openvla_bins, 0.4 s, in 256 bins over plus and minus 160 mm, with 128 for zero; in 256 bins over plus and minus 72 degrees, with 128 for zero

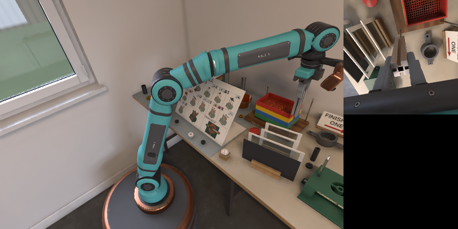R 534 -88 772, 16 78 61, 80 -46 38, 24. Base. Camera 754, -15 -78 -60

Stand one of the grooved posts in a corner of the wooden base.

131 145 141 128 128 128 41 128 128 128
